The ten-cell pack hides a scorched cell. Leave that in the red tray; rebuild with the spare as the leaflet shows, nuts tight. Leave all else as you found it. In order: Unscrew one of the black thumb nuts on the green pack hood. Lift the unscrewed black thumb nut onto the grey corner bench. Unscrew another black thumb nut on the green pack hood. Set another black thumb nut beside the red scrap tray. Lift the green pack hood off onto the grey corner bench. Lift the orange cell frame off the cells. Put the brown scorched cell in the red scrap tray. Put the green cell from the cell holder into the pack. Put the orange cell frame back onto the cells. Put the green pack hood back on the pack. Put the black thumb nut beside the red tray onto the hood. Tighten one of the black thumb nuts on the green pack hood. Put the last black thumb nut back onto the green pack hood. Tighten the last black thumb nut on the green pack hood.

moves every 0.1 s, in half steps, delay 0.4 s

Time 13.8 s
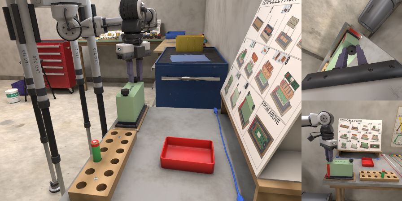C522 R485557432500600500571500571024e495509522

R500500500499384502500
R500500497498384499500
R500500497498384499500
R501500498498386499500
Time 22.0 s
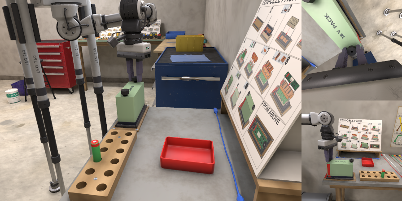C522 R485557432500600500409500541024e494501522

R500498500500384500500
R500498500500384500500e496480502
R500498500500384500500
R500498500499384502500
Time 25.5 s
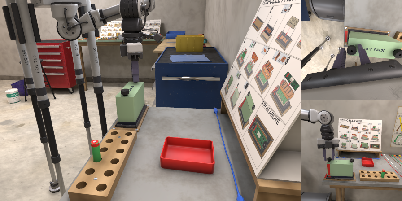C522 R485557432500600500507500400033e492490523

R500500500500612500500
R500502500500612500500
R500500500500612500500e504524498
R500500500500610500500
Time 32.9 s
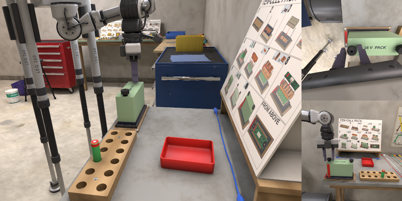C522 R484557432500600500496500400033e492491523

R500500500501612498500
R500500500500612500500
R500500500500610500500e504526498
R500502500501610498500
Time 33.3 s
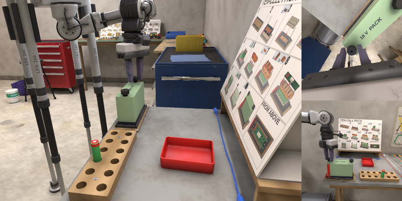C522 R484557432500600499423500436033e493496523

R500502500501612498500
R500500500502612501500
R500500500502612501500
R500500500500610500500
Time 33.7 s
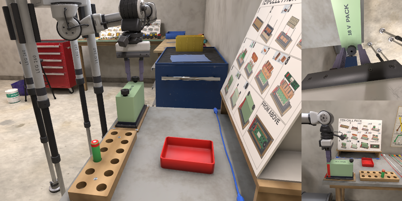C522 R484557432500600500401500514033e494501523

R500500500500610500500
R500500500500612500500
R500500500500612500500
R500500500501612498500
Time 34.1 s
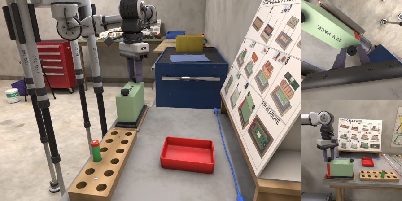C522 R484557432500600500445500583033e494504522

R500500500501612498500e502518494
R500500500500586500500
R500500500500542500500
hold
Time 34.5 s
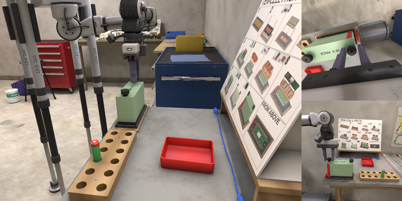C522 R484557432500600500525500597033e495507522

R500500500
hold
R500500500500498500488
R500500500
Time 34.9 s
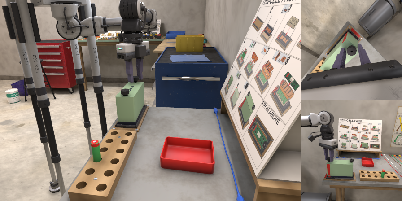C522 R484557432500600500568500573033e495510522

hold
hold
hold
hold
R500500500500474500500
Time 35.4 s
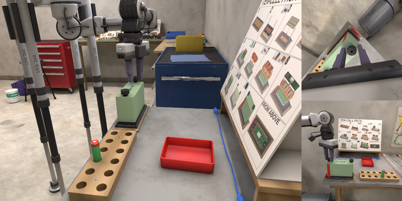C522 R484557432500600500568500573033e495510522

R500500500500428500500
R500500500500394500500
R500500500499384502500
R500500500499382502500
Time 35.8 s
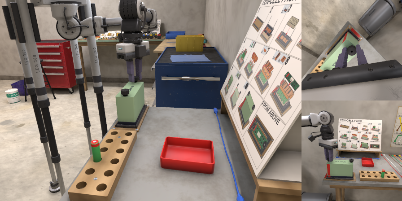C522 R484557432500600500566500575024e495510522

R500500500500382500500
R500500500500382500500
R500500500498382499500
R500500500498382499500
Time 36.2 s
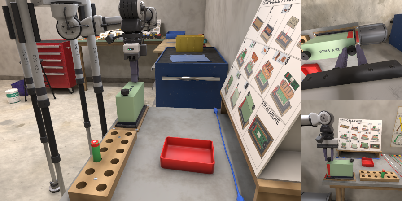C522 R484557432500600500495500600024e495507522

R500500500500384500500
R500500500500384500500e498488503
R500500500498382499500
R500500500498382499500
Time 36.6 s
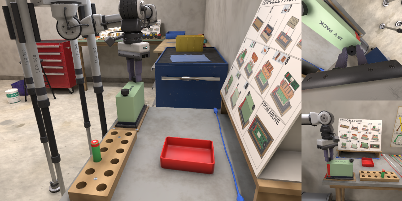C522 R484557432500600500419500559024e494503522

R500500500498382499500
R500500500500382500500
R500500500500382500500
R500500500500382500500e497484500
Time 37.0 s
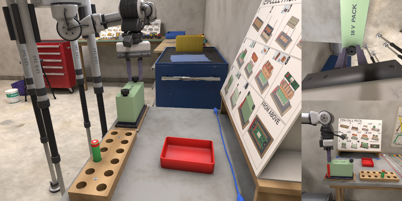C522 R484557432500600500403500476024e494500522

R500502500498382499500
R500502500498382499500
R500502500499384502500
R500500500499410502500
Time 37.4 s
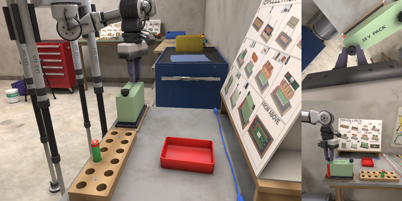C522 R484557432500600500457500410024e493495522

R500496500500456500500
R500496500500488500500
hold
hold
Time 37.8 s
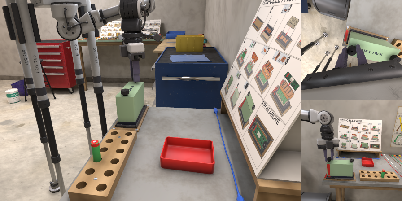C522 R485557432500600500532500405024e491490523

R500486500
R501474498500502500500
R504470498500510500500
R511472499500520500500
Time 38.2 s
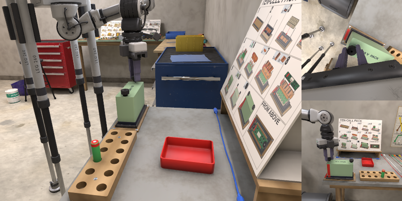C522 R484556432500600500551500414024e491488523

R532476494500540500500
R556486490500560500500
R573504488501578498500
R581520487501594498500
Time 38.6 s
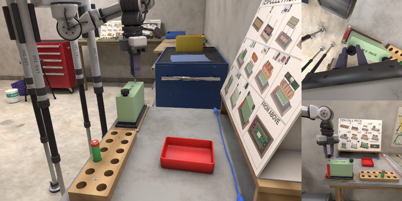C522 R485551432500600500546500411024e490486523

R575538487500602500500
R564554489500606500500
R550568494500606497500
R538578494500606497500
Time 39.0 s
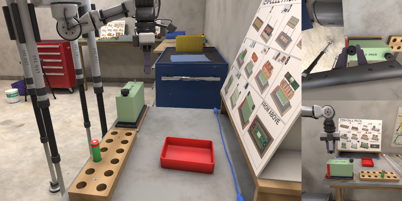C522 R498550430500600500498500400024e492490521

R526582495498600499500
R517580498500588500500
R508570499500568500500
R504556498500550500500
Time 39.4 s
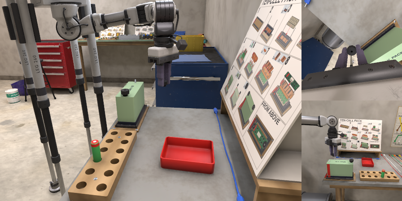C522 R511562428500600500428500431024e495500517

R501542498498528499500e502528501
R500530500498512499500e500524500
R499518502
R500510500
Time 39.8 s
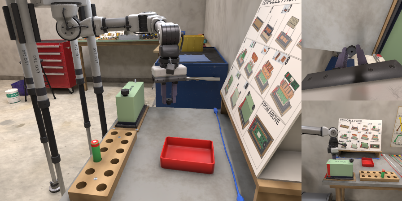C522 R514578427499600500401500483024e496510516

R500506500
hold
hold
R500500500
